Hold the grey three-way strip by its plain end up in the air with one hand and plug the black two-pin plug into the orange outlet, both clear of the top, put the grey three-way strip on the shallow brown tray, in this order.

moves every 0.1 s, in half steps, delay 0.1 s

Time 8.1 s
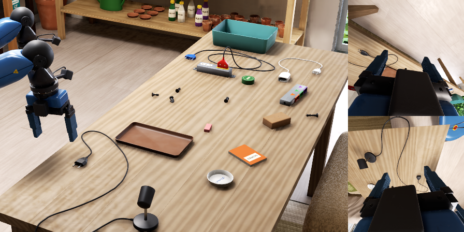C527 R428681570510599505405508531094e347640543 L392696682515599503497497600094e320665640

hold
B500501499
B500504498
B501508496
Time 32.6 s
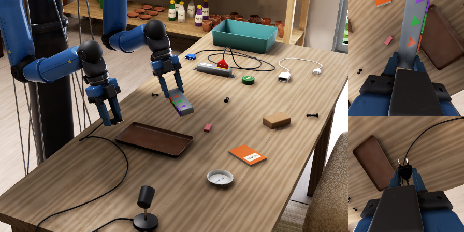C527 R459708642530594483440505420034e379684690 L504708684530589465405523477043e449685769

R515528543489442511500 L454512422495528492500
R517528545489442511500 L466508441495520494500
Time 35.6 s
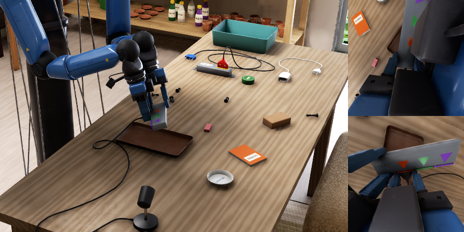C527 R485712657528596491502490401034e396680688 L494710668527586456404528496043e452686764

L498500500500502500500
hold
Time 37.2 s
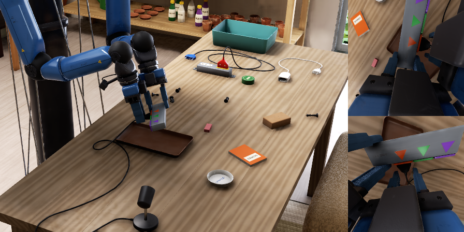C527 R479714657528596491502490401025e391682689 L494711668526586456404528497043e452686765

hold
hold
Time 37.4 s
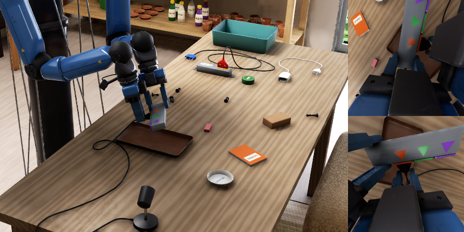C527 R479714657528596491502490401023e391682689 L494711668526586456404528497043e452686765

R504498502 L498500500
R508496501 L496500500
R512496501 L492500501500502500500
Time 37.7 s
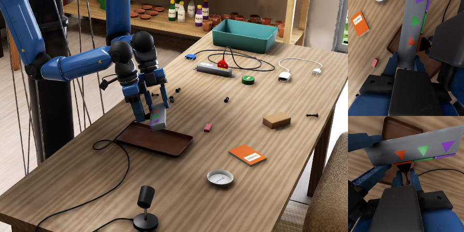C527 R479714657527596491502490400023e392681688 L494711668527586456404528496043e452686765

R516494500 L490502499
R518492500 L488502499500506502500
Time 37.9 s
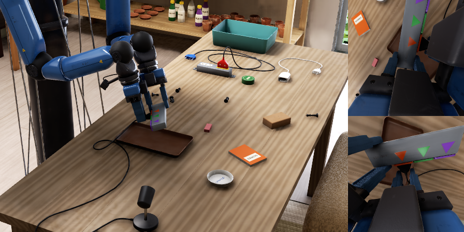C527 R480714657527596491502490400023e393681688 L494711668528585456404529495043e452686765

R520492502 L486502499
R520492502 L484504500
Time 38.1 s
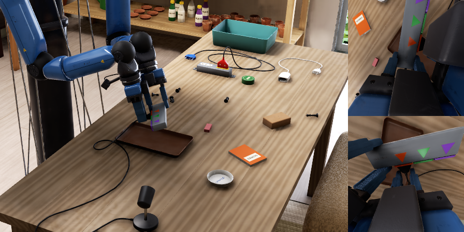C527 R481714657526596491502490400024e394681688 L494711668529585456405530495043e452686765

R520490502 L482504500502510504500
R521490504
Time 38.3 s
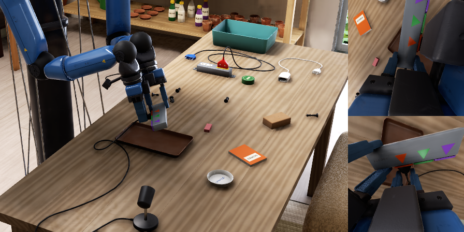C527 R481714657525596491502490400024e395680688 L494711668529585456405530494043e452686765

hold
R516492502 L484504500
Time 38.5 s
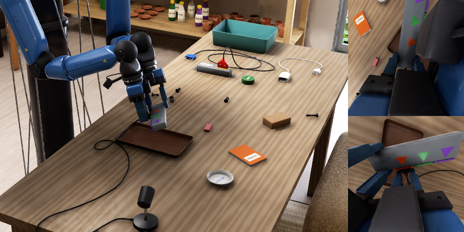C527 R482713657525596491502490400024e395680688 L494711668529585457405530495043e452686765

hold
hold
R504492502 L492502499501508506500
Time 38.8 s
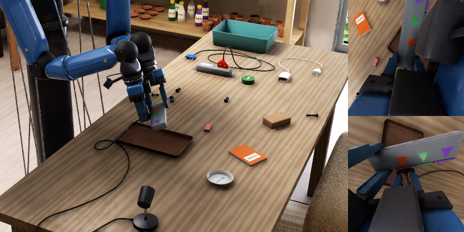C527 R482713657525596491502490400024e395680688 L494711668530585457405530495043e452686765

R492492503 L500502500501506506500
R476486502 L510504501
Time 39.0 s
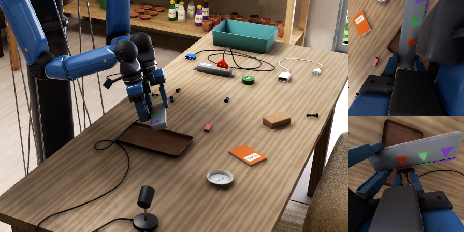C527 R481713657526596491502490400024e394681688 L494711668527586456404528496043e452686765

R464478498500502498536 L518506498500500500500
R455482471498510498500 L513506491498496500500
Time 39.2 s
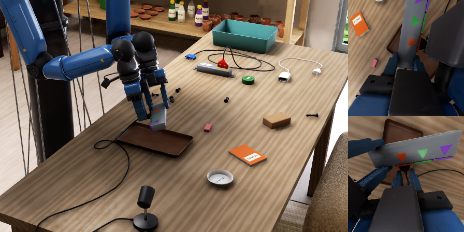C527 R478711657528596491502490401022e391682689 L495711668526586456404528497043e452686764

R451490439498518498500 L508506485500492502500
R451500421498522498500 L497504468501484506500
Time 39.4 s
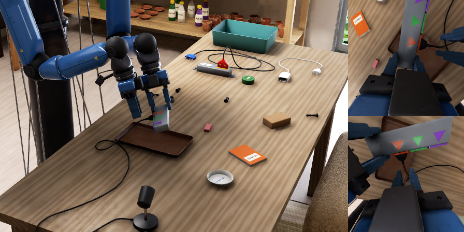C527 R473709652528595489496489401022e388682688 L497712667527586456404527495043e453686762

R452504410498524498500 L482502448499476510500
R452506408498526498500 L474500428497466514500
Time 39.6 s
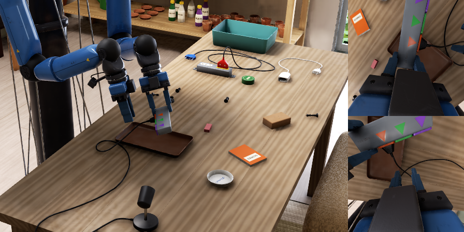C527 R468709643528595485488489401045e386683687 L496713662527587459404525488043e455685757

R452506408498526498500 L470500421498458516500
R452504408498526498500 L465504435498454516500
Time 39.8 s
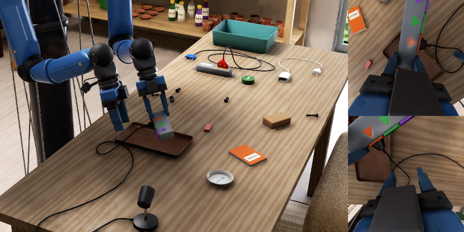C527 R463710633527595482478488403060e385683684 L493713654528588462405519474043e457684747

R454504410498526498500 L465508457498452516500
R457504416498524498500 L469514491497450514500
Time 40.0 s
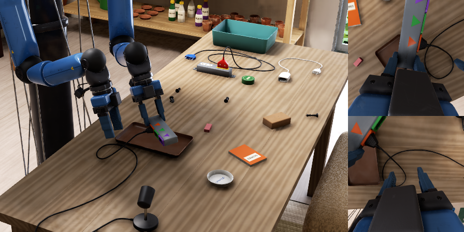C527 R457711622526594479468488406060e385682682 L489714647529590467411513457043e457683740

R460502424498522498500 L472522525497450512500
R470500443498518498500 L474528555497450512500
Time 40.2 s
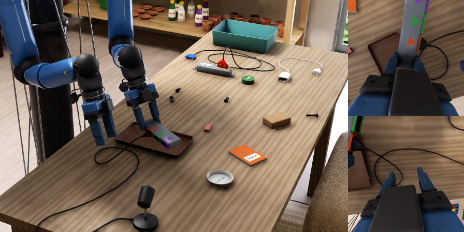C527 R453711613524594477460488409060e385682679 L486716647531591473421509440043e456683741

R480500462498512500500 L476530575497452510500
R490500481 L478530583497456508500
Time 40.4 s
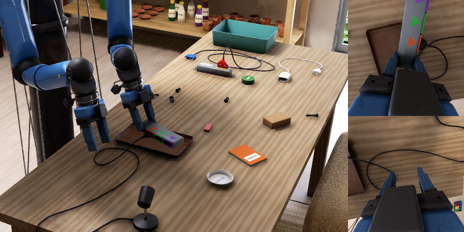C527 R450712607524594475454488412060e385681677 L483719654531592478433505426043e455684746

L484528578497462506500
L488522562498472504500
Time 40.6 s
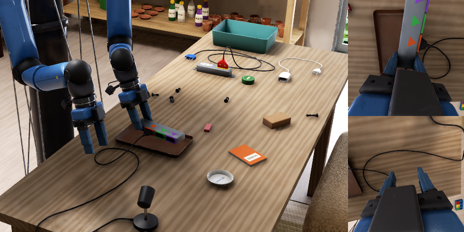C527 R449712605523594475453488413060e385681677 L480723663532593482446502416043e454685754

L492514541498480502500
L496506521
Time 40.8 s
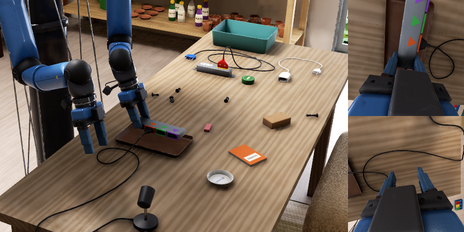C527 R449712606523594474453488413060e385681677 L479725670532593484455500411043e453686758

L498500504500498500500
hold
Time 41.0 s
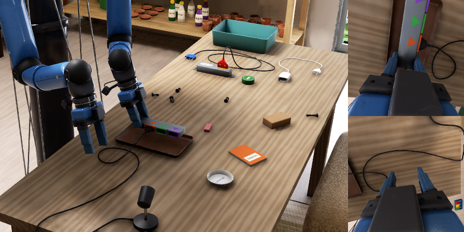C527 R449712606523594474453487413060e385681677 L479726671532593485457500410043e453686758

hold
L494516503
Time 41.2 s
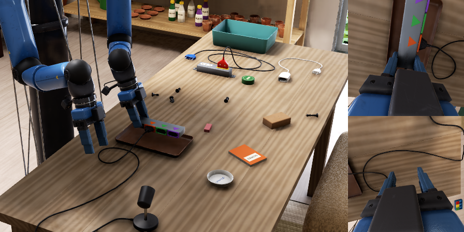C527 R449712605523594474453488413060e385681677 L479726671532593485457500410043e453686758

L488532505
L488536503
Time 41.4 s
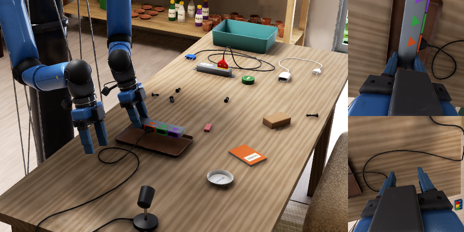C527 R449712605523594474453487413060e385681677 L478728671532593485457500410043e453686759

L492536503
L496528502
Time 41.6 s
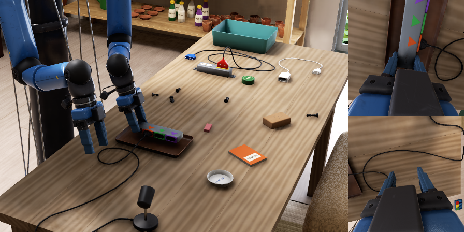C527 R449712606523594474453487413060e385681677 L477732671532593485457500410043e453686760

L498520500500502500511
hold
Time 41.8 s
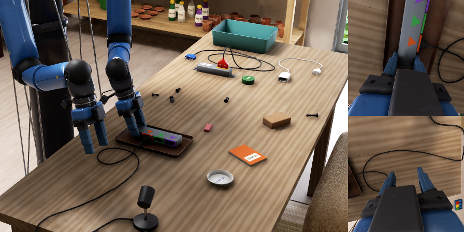C527 R449712606523594474453487413060e385681677 L477735672532593485457500410043e453686760

L500504500500500500500
hold
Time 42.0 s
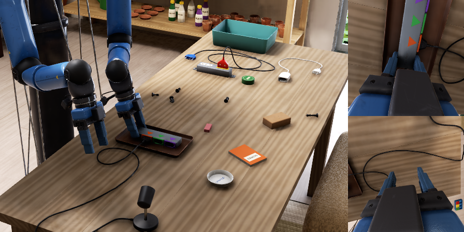C527 R449712606523594474453487413060e385681677 L477736672532593485456500410043e453686760

hold
hold
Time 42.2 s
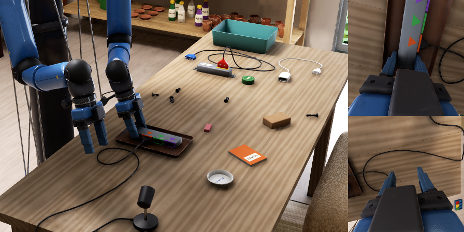C527 R449712606523594474453487413060e385681677 L477736672532593485457500410054e453686760

hold
hold
L494486503
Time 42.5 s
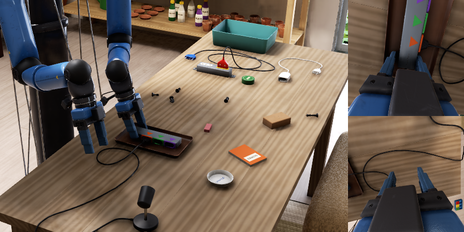C527 R449712606523594474453487413060e385681677 L477736672532593485457500410054e453686760

L490468505
L486446505498500504500
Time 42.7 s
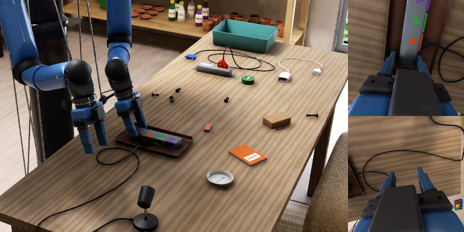C527 R449712606523594474453488413060e385681677 L476733672532593485457500410054e453686761

L485430506497502508516
L488424503493502513500
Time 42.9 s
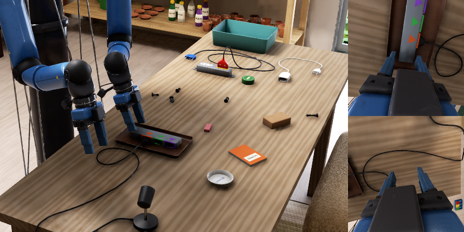C527 R449712605523594474453488413060e385681677 L474725673529594483456497410054e453686761

L494426501492502515500
L498442498493502513500
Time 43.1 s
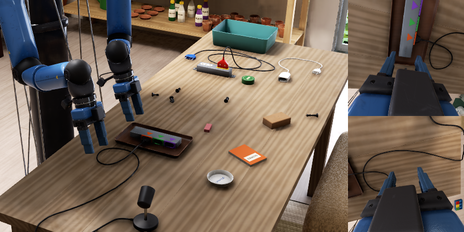C527 R449712606523594474453487413060e385681677 L473716673523595480456492411057e453686760

L498462498497502508500
L498480498498500504500
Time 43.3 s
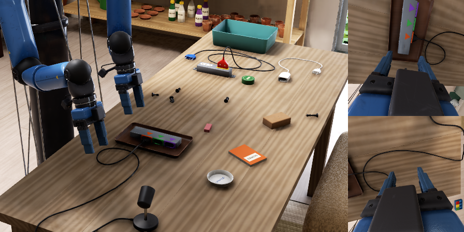C527 R449712606523594474453487413060e385681677 L473712673520595478455489411070e453686759

hold
hold
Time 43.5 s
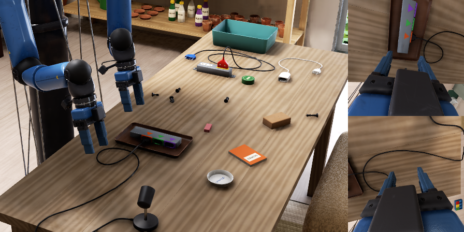C527 R449712605523594474453488413060e385681677 L473711673519596478456488411070e453686759

hold
hold
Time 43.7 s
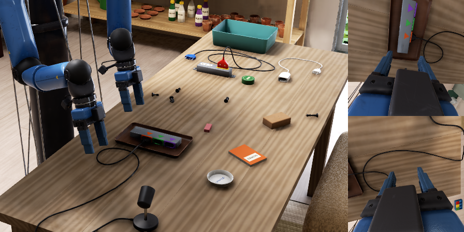C527 R449712606523594474453487413060e385681677 L473711673519596478456488411070e453686759

hold
hold
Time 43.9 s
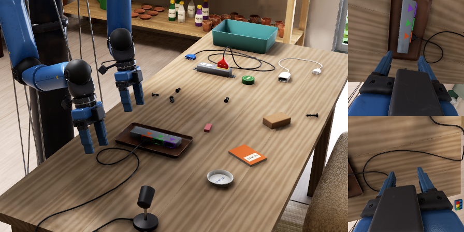C527 R449712606523594474453487413060e385681677 L473711673519596478456488411070e453686759

hold
hold
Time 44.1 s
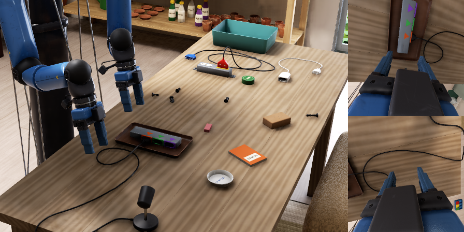C527 R449712606523594474453487413060e385681677 L473711672519596478456488411070e453686759

hold
hold
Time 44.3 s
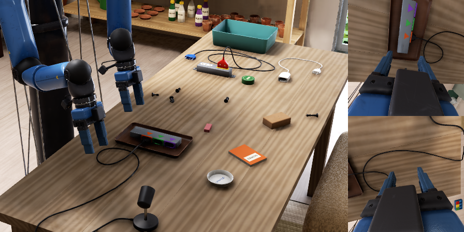C527 R449712606523594474453487413060e385681677 L473711672519596478456488411070e453686759

done
